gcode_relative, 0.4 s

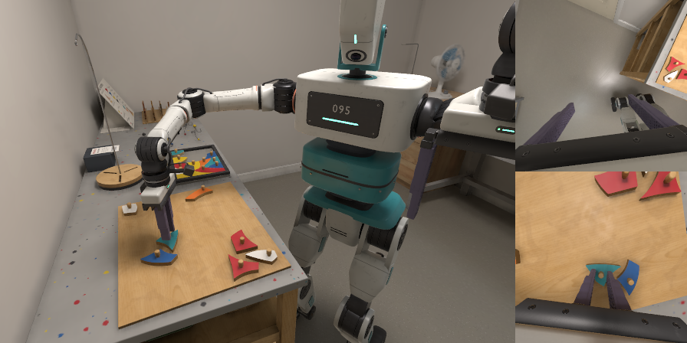R 513 -324 46, 0 -1 -100, 80 60 0, 26. L 409 318 310, 0 0 -100, 0 -100 0, 128. Base. Camera 850 295 573, -69 -57 -46, -63 78 -2

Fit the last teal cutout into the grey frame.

T1 G91 G1 X-0.1 Y0.0 Z-7.5
